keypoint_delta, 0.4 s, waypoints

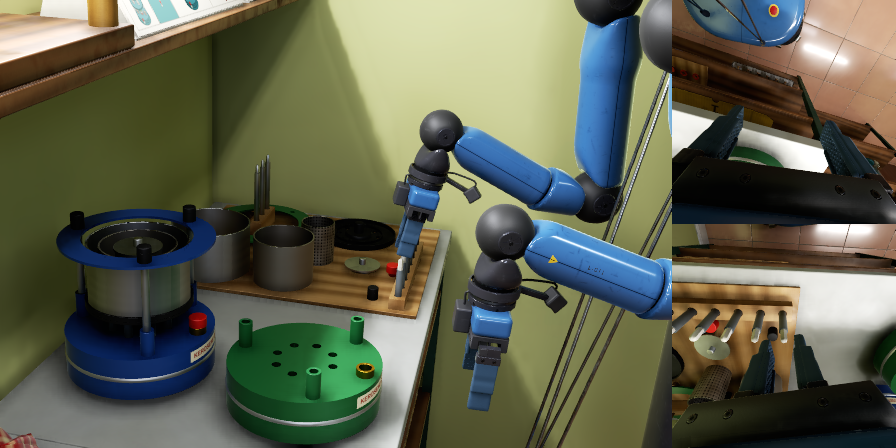R 155 588 1428, -21 98 0, 2 0 -100, 26. L 226 618 1021, -6 100 0, -8 0 -100, 94. Base. Camera 719, 2 36 93, 100 -5 0

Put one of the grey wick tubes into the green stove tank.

R495559501500501499501500499 L500500500
